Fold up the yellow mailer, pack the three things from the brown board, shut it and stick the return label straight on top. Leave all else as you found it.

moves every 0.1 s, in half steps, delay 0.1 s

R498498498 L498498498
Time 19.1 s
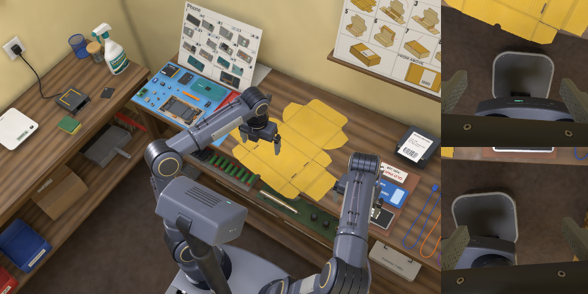C555 R556816403500600500587500451110e532758328 L488810461500600500587500450110e420758421

R498492498 L498494498
R498480498e500482500 L498480498e500482500
R498464500e500464500 L500464498e500464500
R498458498e500452502 L500456498e500454500
R500466498e500462502 L498466498e500462500
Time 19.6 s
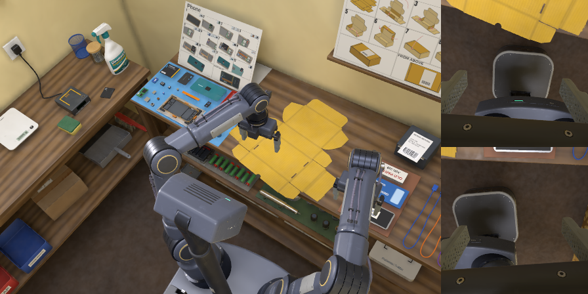C555 R555810403500600500587500451110e532752328 L488804460500600500587500450110e420752421

R500480498 L498482498
hold
hold
hold
hold
B502502498
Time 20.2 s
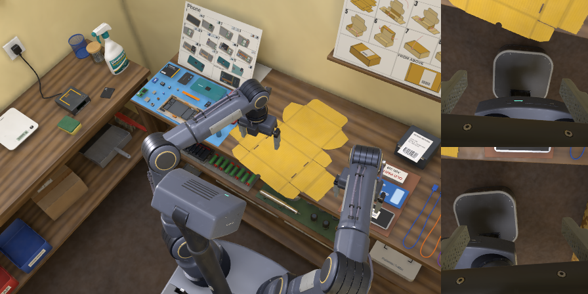C555 R556808403500600500587500451110e532750328 L488802460500600500587500450110e420750421

B509510493
B519522486
B530534479
B537541474
R497500504 B539543472
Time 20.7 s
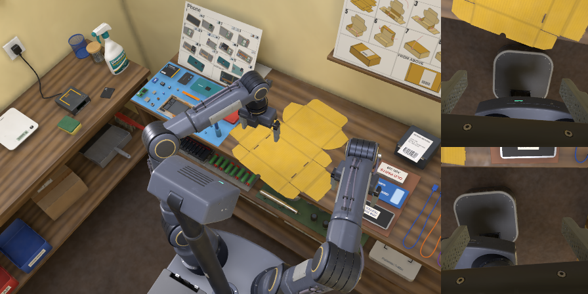C555 R553808413500600500584500446110e526750340 L488802474500600500584500446110e419750438

L502498498 B537541473
B531534477
B521524485
B510512492
hold
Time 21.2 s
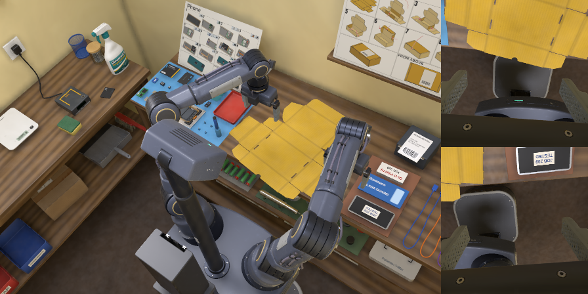C555 R550808426500600500580500440110e518750354 L490802491500600500580500440110e419750460

hold
hold
hold
hold
hold
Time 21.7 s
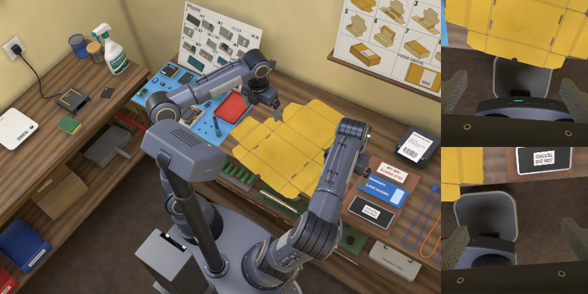C555 R551808425500600500580500440110e518750354 L491801491500600500580500440110e419750459

hold
R488516516500480500490 L495514513500520500460
R476534533500458500500 L493530527500542500460
R464554553500446500500 L493546543500552500460
R459562561500448500500 L494554549500552500500
R452572570500448500500 L493562557500552500460
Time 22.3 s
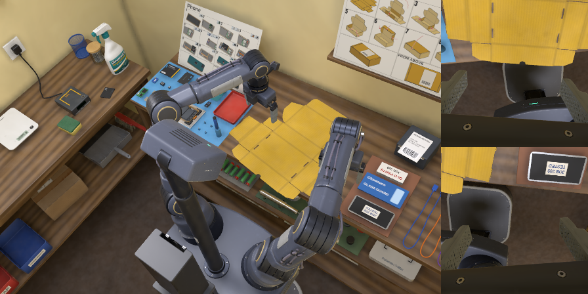C555 R547814431500600500592500461100e520749358 L490807495500600500564500423108e419751462

R449576577502448500500 L491568561502552500460
R445580581502448500500 L492570565502552498460
R445582581502448500500 L494570565500552498460
R447582581500448500500 L494570565500552500460
R447584581502448500500 L496572565502554500460
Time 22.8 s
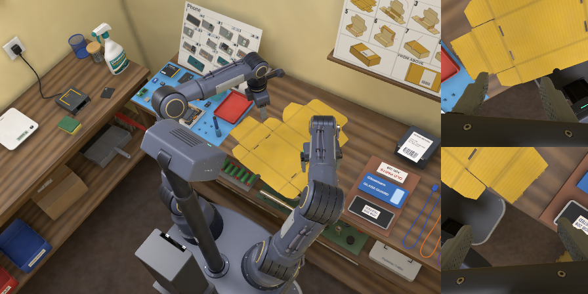C555 R533836453500600499599500511100e527752382 L488826513500600499519499402046e424757473

R445582581502448500500 L496570565502554500461
R445582581502448500500 L496570563502552500500
R447582581502448500500 L496570563500552500500
R449582579502450500500 L498570565500552498500
R454576572502460500500 L498570563500552498500
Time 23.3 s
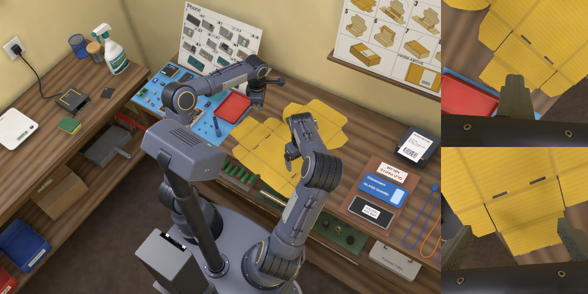C555 R521856472500600499586500550100e529759404 L488843528500600500477500403000e427764483

R459574563502470500500 L497572561502552500500
R473566544502484500500 L499568555502552500500
R485558524502494500500 L499562544502550500500
R493542509 L498554531502540500500
R498532502 L500546516502526500500
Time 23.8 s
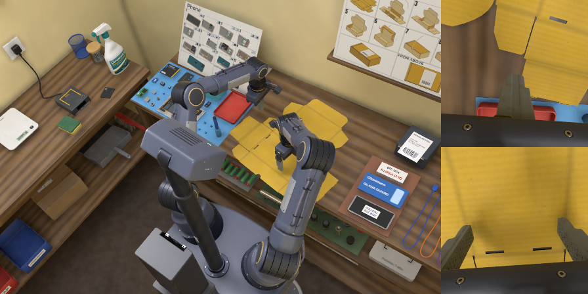C555 R512876486500600500573500569100e527772424 L487862544500600500433500426000e431779496

R500522500 L499532506500512500500
R502518496 L500520500
R500518496500500500500 L500512500
hold
hold
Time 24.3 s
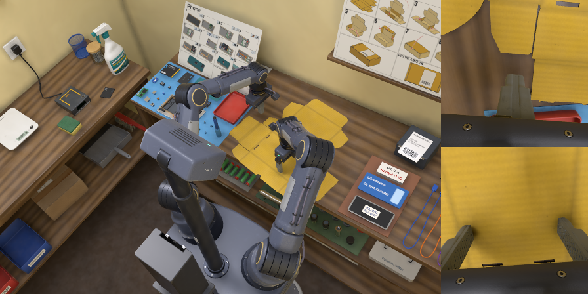C555 R512878487500600500573500569100e527773425 L487869546500600500427500431000e432782498

hold
hold
hold
L500496498
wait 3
L500516498
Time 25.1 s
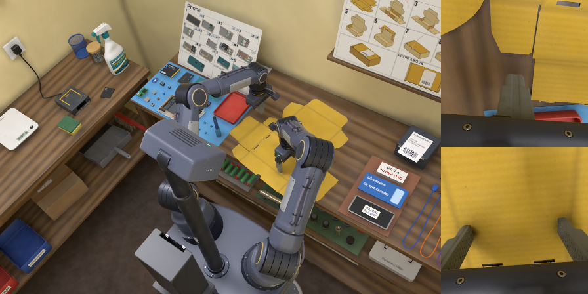C555 R512878487500600500573500569100e527773425 L487869546500600500427500431000e432782498

L500532498
L500538498
L502530498
L503524494
L507522491
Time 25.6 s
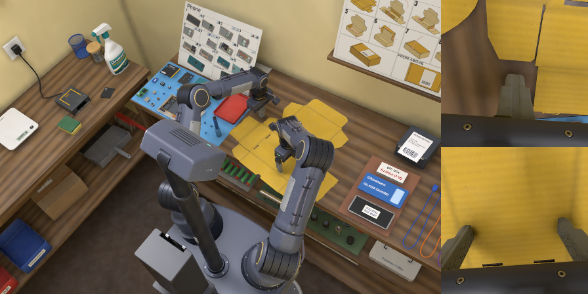C555 R512878487500600500573500569100e527773425 L487876546500600499427499431000e433784500

L509512489
L511504489
L511498489
L511500489
L509498489
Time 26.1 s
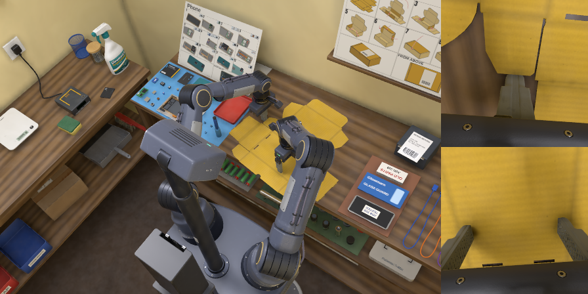C555 R512878487500600500573500569100e527773425 L490879543500600500427499431000e435785500

L512498486500502498500
L512492484500502498500
R500518498 L512482484
L514472482
L517468478
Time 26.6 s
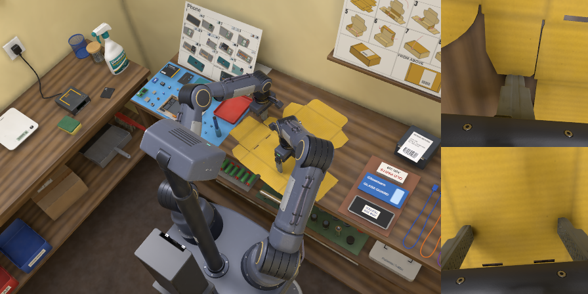C555 R512878487500600500573500569100e527773425 L490877543499600502427500431000e435784499

L516464480
L516462482
L529464470496500497500
L537470459493500495500
L541484455493500493500
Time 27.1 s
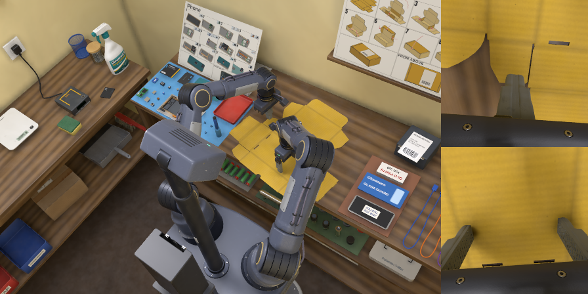C555 R512878487500600500573500569100e527773425 L496868536501600499427500432000e436780496

L545500452493500493500
L541518455493500493500
L536528461493500495500
L523534473496500497500
L516536482
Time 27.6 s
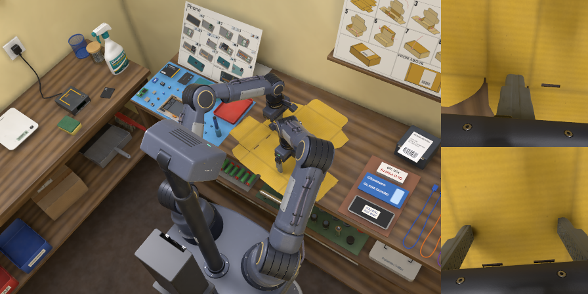C555 R512878487500600500573500569100e527773425 L506871526507600493427500432000e439780495

L507530489
L503522494
L502512498
hold
hold
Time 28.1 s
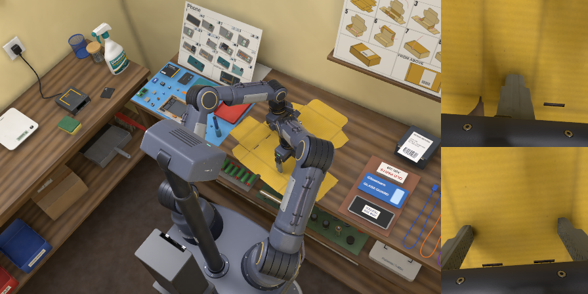C555 R512878487500600500573500569100e527773425 L508877524507599492427500432000e442783496

hold
L493478505502500502500
L486458514
L470452532504500503500
L450464550505500505500
L438482566505500505500
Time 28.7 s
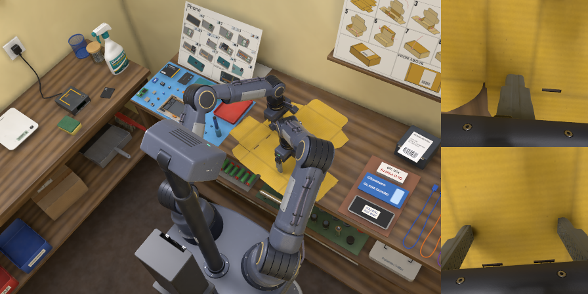C555 R512878487500600500573500569100e527773425 L505871527506600494427500432000e439780495

L436496568504500503500
L443502559504500503500
L453502548504500503500
L466502534504500503500
L475502523504500503500
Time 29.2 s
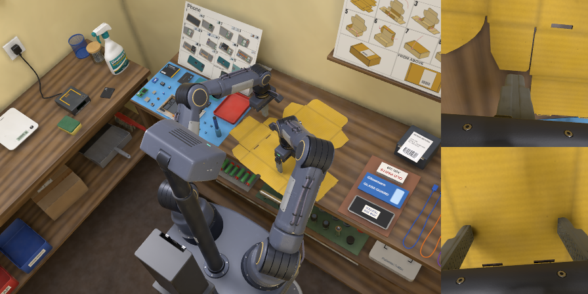C555 R512878487500600500573500569100e527773425 L490869542502600498427500432000e433781497

L487500512502500504500
L495500505
hold
hold
hold
hold
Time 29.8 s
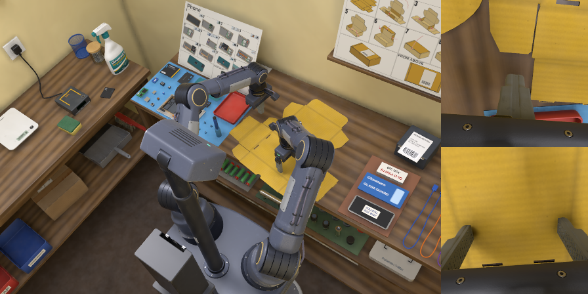C555 R512878487500600500573500569100e527773425 L487869546500600500427500432000e432781498

L502516498
L502532498
L502536498
L502530498
L503524496
L507520491
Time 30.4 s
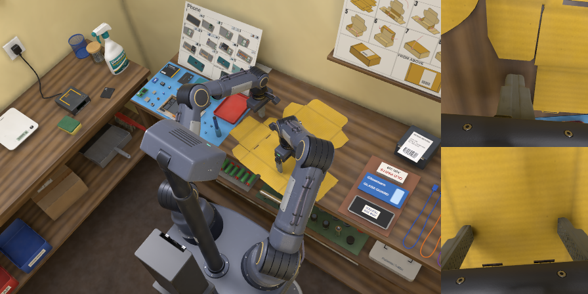C555 R512878487500600500573500569100e527773425 L487876546500600500427500432000e434785500

L509512489
L511506489
L511500489
L511498489
L511498489
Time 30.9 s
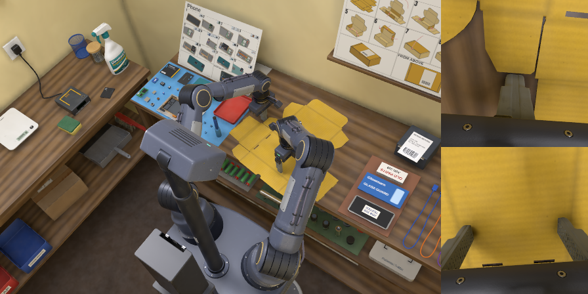C555 R512878487500600500573500569100e527773425 L490879543500600500427500432000e435785499

L512498486
L512492484
L512482484
L514474482
L518468480
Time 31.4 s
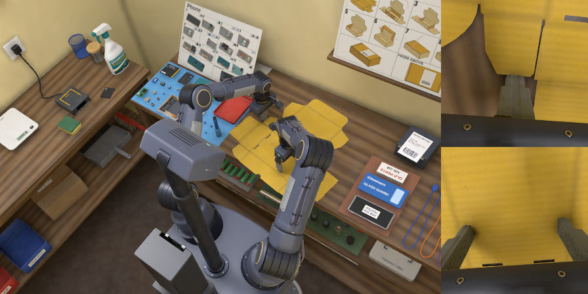C555 R512878487500600500573500568100e527773425 L490877543499600501427500431000e435783498

L521464475
L528462468
L537466457495502495500
L543474453493500493500
L544486450491500493500
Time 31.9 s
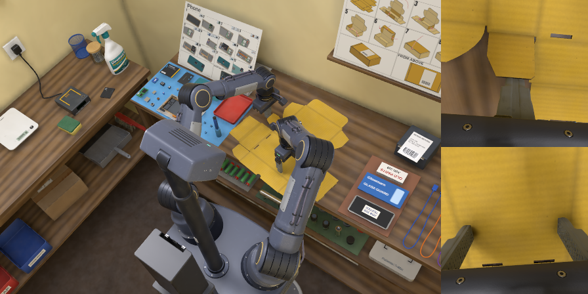C555 R512878487500600500573500568100e527773425 L496868536501600499427500432000e436779495

L545500452491500493500
L541516455493500493500
L536528461493500493500
L525536471
L514536482
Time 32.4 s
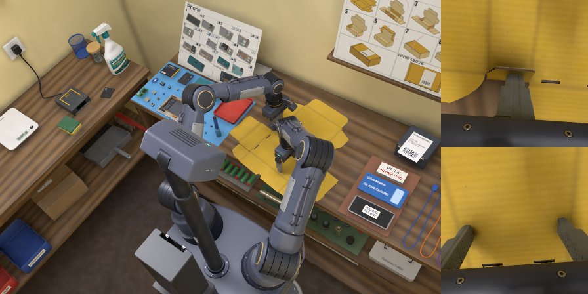C555 R512878487500600500573500568100e527773425 L506871526507599493427500432000e440781495

L507530491
L503524494
L502514498
hold
hold
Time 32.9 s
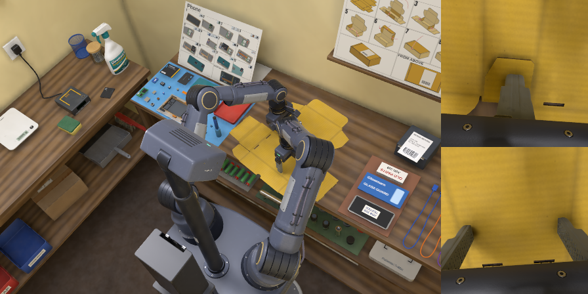C555 R512878487500600500573500568100e527773425 L508877524507599492427500432000e442783496

hold
L478488485500484502500
L452474470502468504500
L420466459503460506500
L400470460503460506500
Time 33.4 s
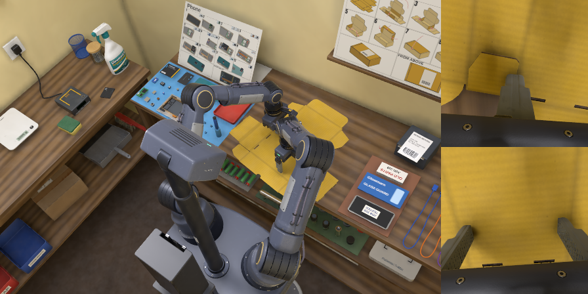C555 R512878487500600500573500568100e527773425 L499873519506600495440499420000e436774491

L381480468503460506500
L367488480503460506500
L364498494501460506500
L367504502501460506500
L388510506503462506500
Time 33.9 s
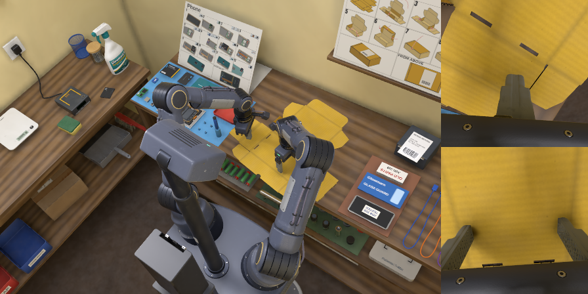C555 R512878487500600500573500568100e527773425 L470870515503600498469499405000e420763482

L410514505503466506500
L448524500500480504500
L473532497
L495532493500500502500
L505524491
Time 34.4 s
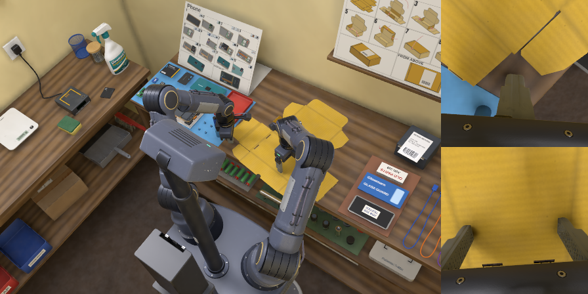C555 R512878487500600500573500568100e527773425 L454876515501600500488500401000e413760480

L505512493
L504504498
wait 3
L500498498
L502500496
L505502495
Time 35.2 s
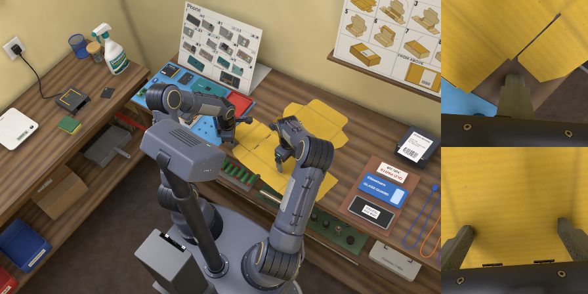C555 R512878487500600500573500568100e527773425 L455879515500600500488500401000e415761481

L509502493
L513502488
L512502486
L512502486
L508498487
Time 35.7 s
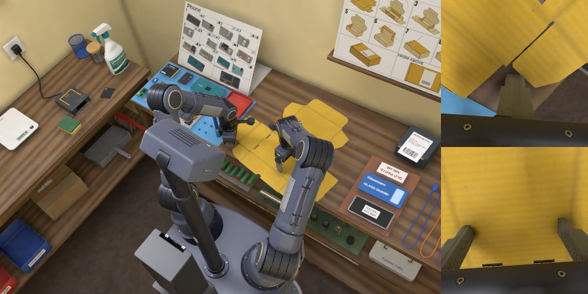C555 R512878487500600500573500568100e527773425 L457879513500600501488500401000e416761481

L508490487
R500500498 L500498498500500500500
hold
hold
hold
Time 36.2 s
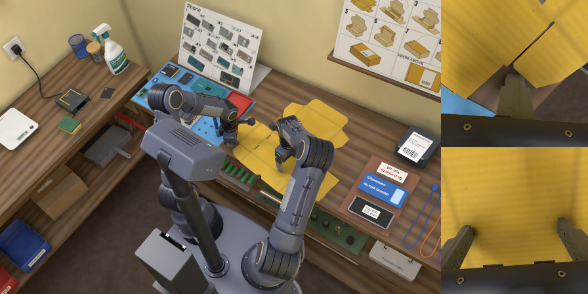C555 R512878487500600500573500569100e527773425 L457879513499600501488500401000e416761480

L500500498
hold
R500502498 L498500500
R502508498 L496500500500498498500
R502512498 L496502500
R502518498
L502504498
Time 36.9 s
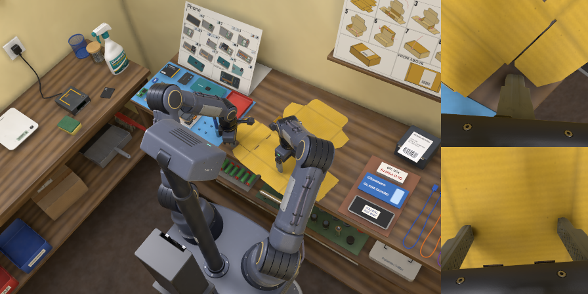C555 R512878487500600500573500569100e527773425 L456879513500600500489500401000e416761481

L503504496
L505504493
L507504491
R500518498 L509504489
hold
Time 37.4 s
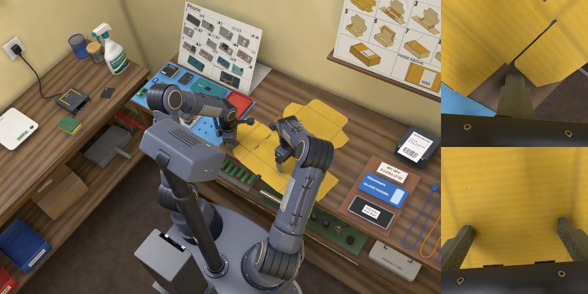C555 R512878487500600500573500569100e527773425 L457879513500600501489501401000e416761480

L507500491
L507496491
L509490491
L509484489
L512478486
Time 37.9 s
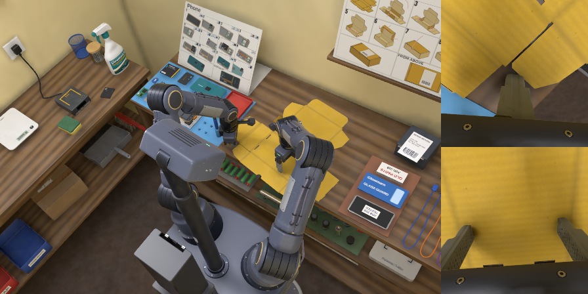C555 R512878487500600500573500569100e527773425 L457878512500600501489501401000e416761480

L514472484
L518468480
L523464475498502498500
L534468466496516497500
L545472452493536493500
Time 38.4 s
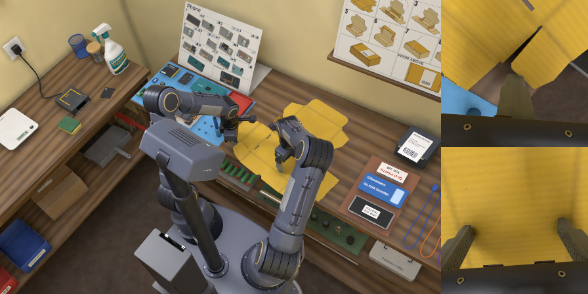C555 R512878487500600500573500569100e527773425 L459871510499600501489501401000e414758476

L553488441491550491500
L553504441493556491500
L547514452495556489500
L539524459495552489500
L530534466497548492500
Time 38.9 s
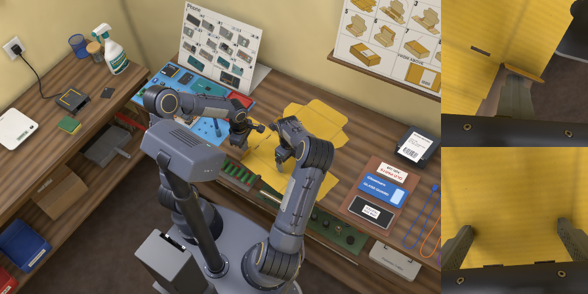C555 R512878487500600500573500569100e527773425 L471869497506600495447499415000e416759477

L521536475499540494500
L510532485502526498500
L505524491
L503516496500504500500
hold
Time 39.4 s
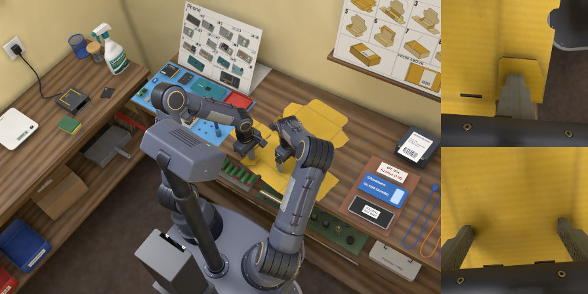C555 R512878487500600500573500569100e527773425 L475876493507600493428500431000e419762481

hold
L506500501502498500540
L513496506504498502540
L524488511504500503540
R502516498 L528484515502500504540
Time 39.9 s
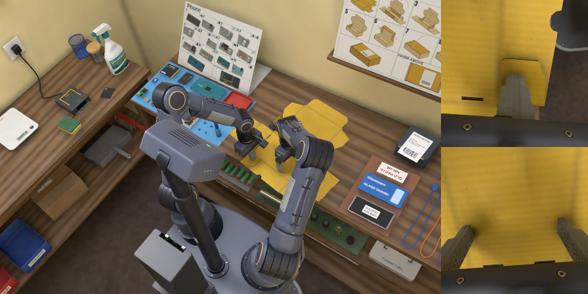C555 R512878487500600500573500569100e527773425 L477877493507600494427501431000e420762481

R505500495 L539482519502500502540
R517482492500500500460 L545484525504498502540
R543466487500500500460 L550488526504500503540
R564460482500500500460 L548494526504500503536
R592472477 L545502525
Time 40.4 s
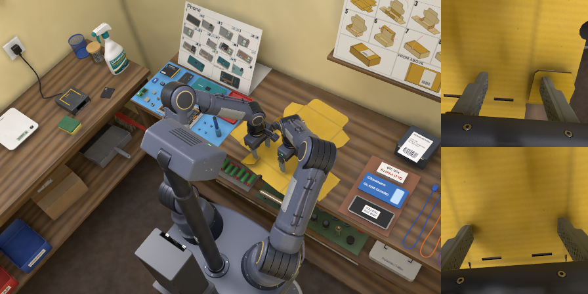C555 R517874485500600500573500569100e531771420 L488873500503600496427500431075e429765483

R609484473500500500460 L539510523504498502500
R611494472500500500460 L528516515
R604498473500500500460 L517520508504500503500
R584498478500500498460 L506518503504500503500
R570498481500500498460 L502516500
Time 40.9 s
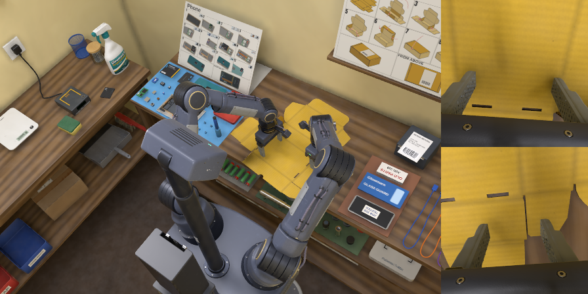C555 R544871479500600500572501569058e541771412 L495876504501600499428500431090e437769486

R551498486500500500460 L500518500
R535500490500500500464 L498522500
R518500496
hold
hold
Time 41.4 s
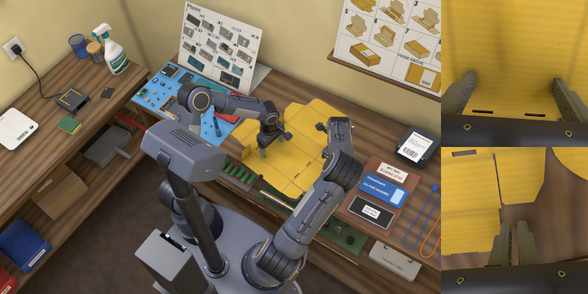C555 R554871476500600500572500569000e544773410 L496878504500600500428500431090e438770486

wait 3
L498518498
hold
R498498500
hold
hold
R498498498
hold
R500500500
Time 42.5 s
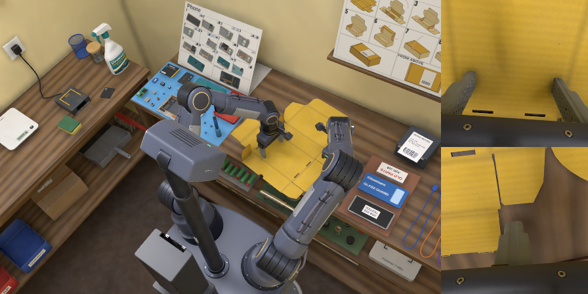C555 R554871476500600500572500569000e544773410 L496878504500600500428500431090e438770486

R502512502 L498520500
R506526501
R506528501500498500500
R506524501
R498522504
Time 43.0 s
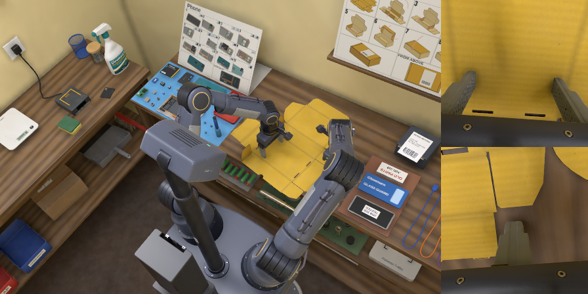C555 R555876477500600500572500570000e545775412 L496878504500600500428500431090e438770486

R495522507
R489514509
R489504511
R487502512
R491502507
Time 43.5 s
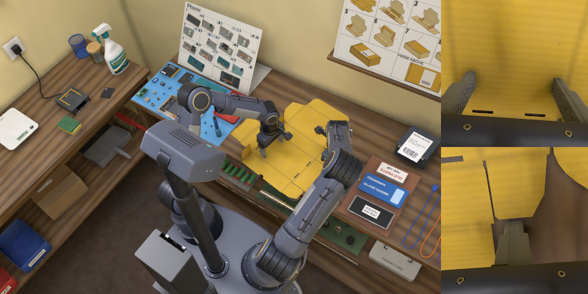C555 R553879479500600500572500570000e545777415 L496878504500600500428500431090e438770486

R493502505
R493502505
R493502505
R491502507
R491498507
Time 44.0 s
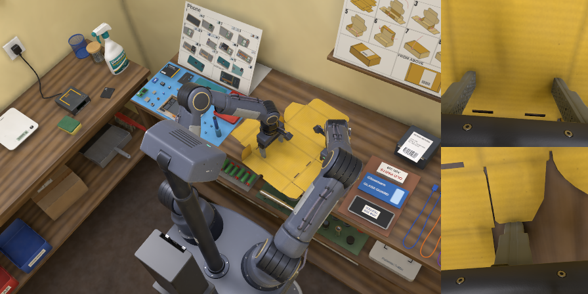C555 R553879480501600499572500569000e544777415 L496878504500600500428500431090e438770486

R489494507 L498520498500500500500
R487488510
R485480510
R484472514
R480468517 L498520498
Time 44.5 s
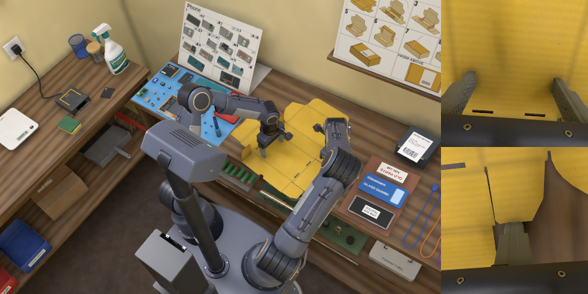C555 R552876480501600498572500569000e543776415 L496878504500600500428500431090e438770486

R474466521
R503508496500500500500 L498498500500500500500
hold
L500500500
R498494498
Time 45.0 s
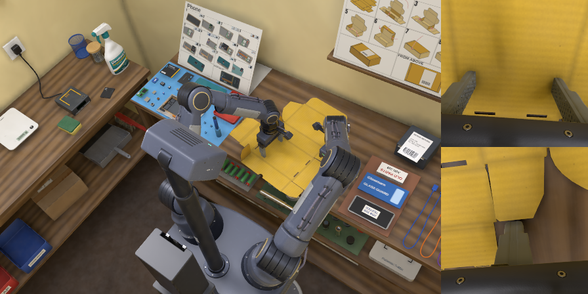C555 R552876481501600498572500569000e543776415 L496878505500600500428500430090e438770486

hold
L498502498
R498500500502496502500 L498508498
L498514498
R498500500 L498518498
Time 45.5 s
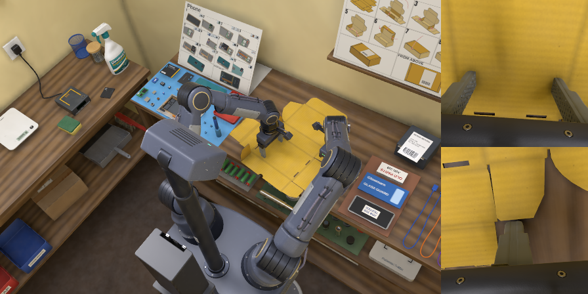C555 R552875481500600499571500570000e543776415 L496878505500600500428500430090e438770486

R496500502502498502500 L498522498
R496498502504498503500
R496494502509500507500
R495490505511500511500
R493484507514500514500
